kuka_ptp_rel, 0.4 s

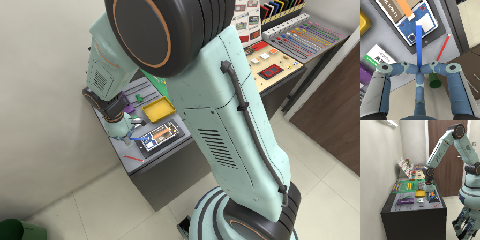R joints -20 24 114 -2 37 -94, 410 152 50, -2 0 -100, -44 90 1, 3, tips 0 -12 132, 9 4 132, -6 3 132. Torso joints 304. Camera 30 169 643, 47 -33 -82, -57 -82 0

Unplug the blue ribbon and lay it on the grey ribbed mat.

PTP_REL {A1 -3.67, A2 6.39, A3 -3.66, A4 -0.67, A5 -2.82, A6 18.10}
GRIP(0.0)
